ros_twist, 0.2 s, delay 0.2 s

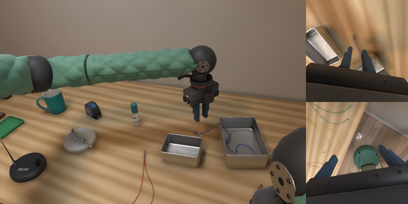R 639 52 218, 0 0 -100, 0 -100 0, 110. L 755 565 86, 0 0 -100, 97 25 0, 25. Camera 466 -58 626, 17 81 -56, 96 -27 -11

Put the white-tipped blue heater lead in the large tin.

right_twist: {linear: {x: 0.000, y: 0.000, z: 0.000}, angular: {x: 0.00, y: 0.00, z: 0.00}}
right_gripper: {position: 0.110}
left_twist: {linear: {x: -0.014, y: 0.007, z: -0.039}, angular: {x: 0.00, y: 0.00, z: 0.42}}
left_gripper: {position: 0.022}
